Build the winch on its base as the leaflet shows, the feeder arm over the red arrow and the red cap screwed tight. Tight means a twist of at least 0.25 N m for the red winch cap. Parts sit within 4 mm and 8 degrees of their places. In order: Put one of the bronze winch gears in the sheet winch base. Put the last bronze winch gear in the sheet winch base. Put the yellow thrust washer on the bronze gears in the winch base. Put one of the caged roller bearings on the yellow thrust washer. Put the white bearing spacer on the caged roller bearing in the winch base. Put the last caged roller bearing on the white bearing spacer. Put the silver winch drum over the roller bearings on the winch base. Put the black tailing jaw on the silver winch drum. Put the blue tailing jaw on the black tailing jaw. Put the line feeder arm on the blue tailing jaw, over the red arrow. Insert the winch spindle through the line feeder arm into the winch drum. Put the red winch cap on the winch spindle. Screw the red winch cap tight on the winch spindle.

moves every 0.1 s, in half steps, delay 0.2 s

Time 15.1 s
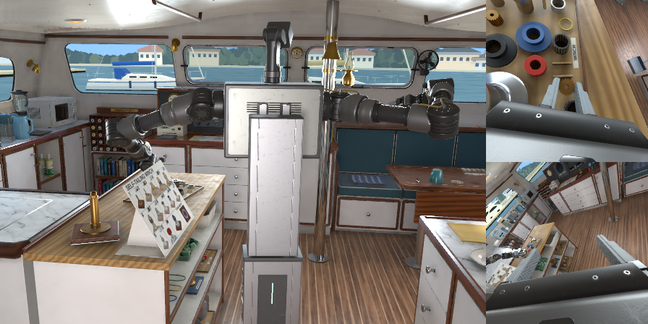C513 R665550725455539580588533534110e666544614 L411658778535579551582500443029e375571691

L506472506500498500500
L514444513
L518418520500498500500
L522406522
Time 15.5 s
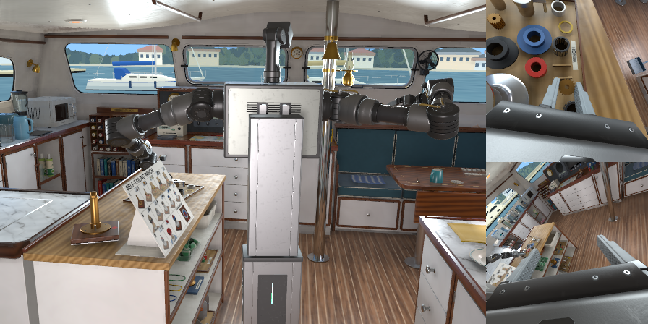C513 R665550725455539580588533534110e666544614 L411655779535579551582500443028e375570691

L523396525500498500500
L524396526
L523398525498498499500
L520400525498496499500
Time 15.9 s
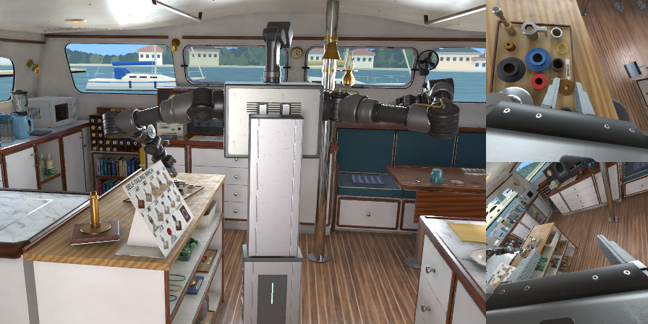C513 R665550725455539580588533534110e666544614 L416636784534579552583500445028e373563691

L521406524e500470523
L518420520
L513442514
L508464510500498500500
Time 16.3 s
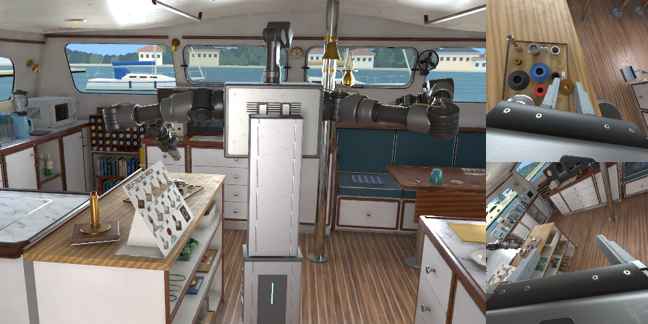C513 R665550725455539580588533534110e666544614 L420616788533579552584500446028e373557695

L504484505
L502494501
L502500501
R501500498
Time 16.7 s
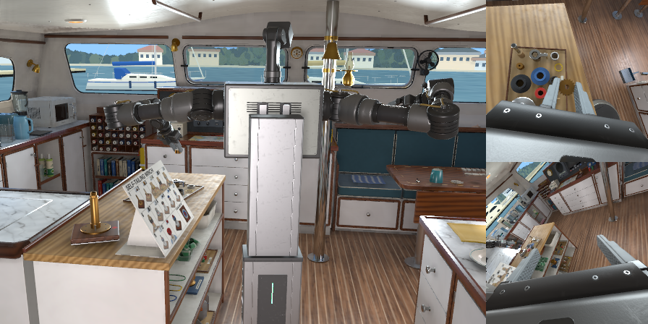C513 R665550725455539580588533534110e666544614 L421609790532579552585500447028e373554698

R500500500 L500500500
B500500505
B500500514
B500500527
L497500498 B500500538
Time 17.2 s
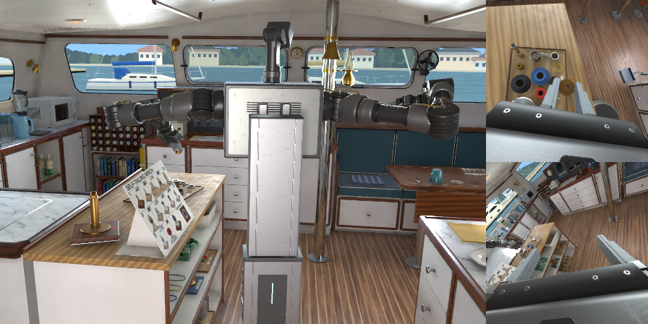C513 R665550726454539580588533534110e666544614 L421609790532579552585500447028e373555698

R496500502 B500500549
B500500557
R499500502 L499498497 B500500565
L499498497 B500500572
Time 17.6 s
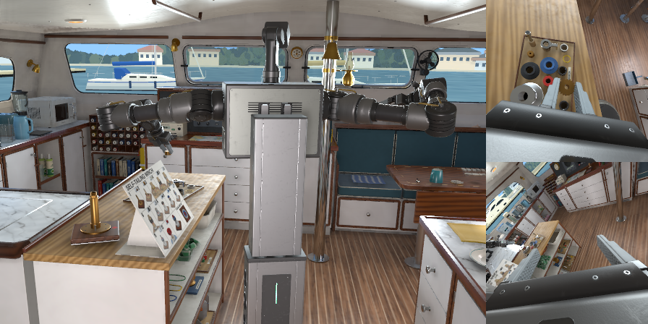C513 R657550739447539575584533542110e670544628 L408609778527579555590500456028e370554682

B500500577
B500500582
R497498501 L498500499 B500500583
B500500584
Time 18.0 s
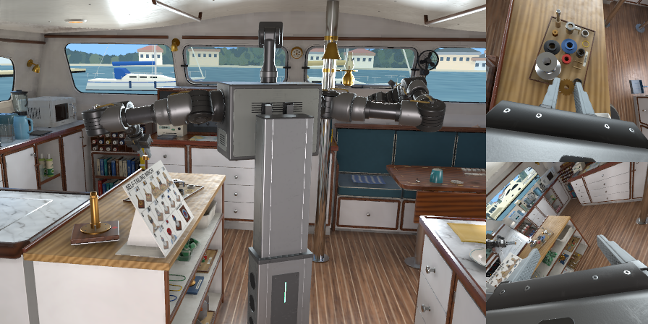C513 R637550763433539563574533559110e672544657 L385609752515579559597500475020e367554650

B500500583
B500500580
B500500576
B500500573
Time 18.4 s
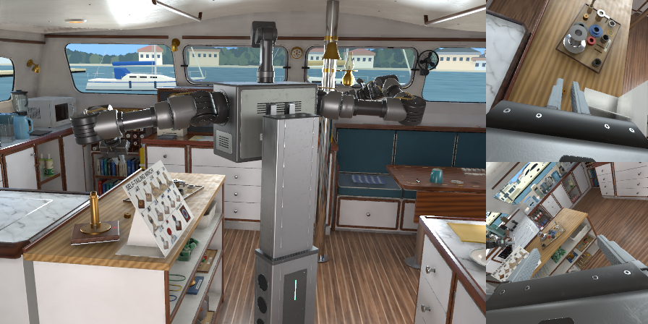C513 R607550786420539545558533575110e667544692 L366609715501579561600500499017e373554611

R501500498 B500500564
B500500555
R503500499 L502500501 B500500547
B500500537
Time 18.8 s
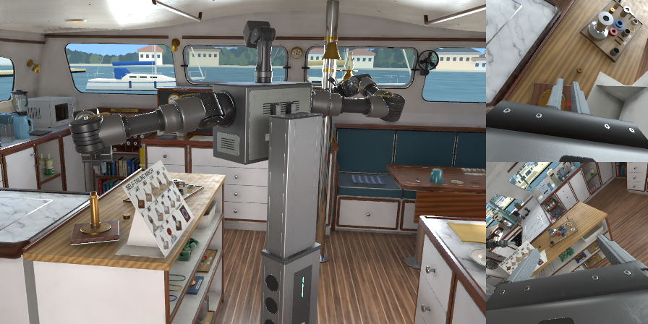C513 R578550800412539527541533585110e656544720 L357609680488579560598500519017e385554580

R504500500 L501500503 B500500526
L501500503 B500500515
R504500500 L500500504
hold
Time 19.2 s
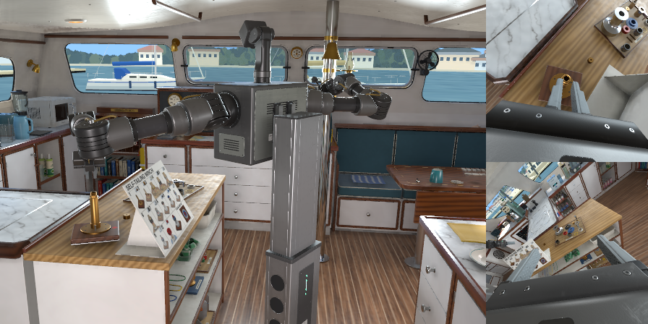C513 R561550804410539517531533589110e648544733 L355609660482579559595500530017e394554564

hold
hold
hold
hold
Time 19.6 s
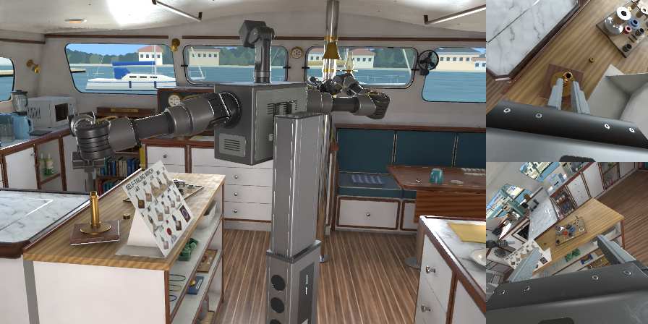C513 R560550805409539517531533589110e647544734 L355609659481579558595500531017e394555564

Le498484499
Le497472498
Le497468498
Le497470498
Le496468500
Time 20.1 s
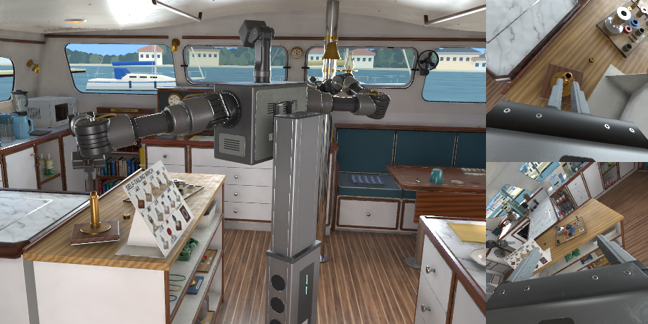C513 R560550805409539517531533589110e647544734 L355609660481579558595500531017e394552564

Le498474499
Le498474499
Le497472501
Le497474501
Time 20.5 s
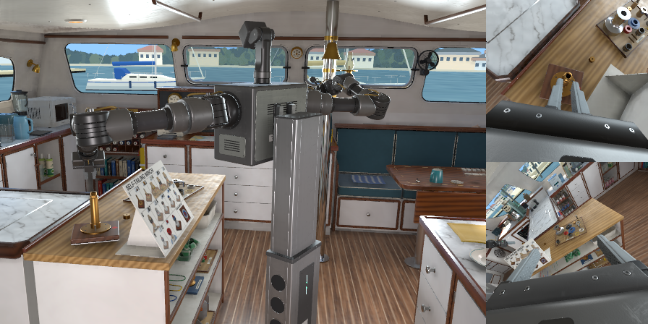C513 R561550805409539517531533589110e647544734 L355609660481579558595500531017e393546563

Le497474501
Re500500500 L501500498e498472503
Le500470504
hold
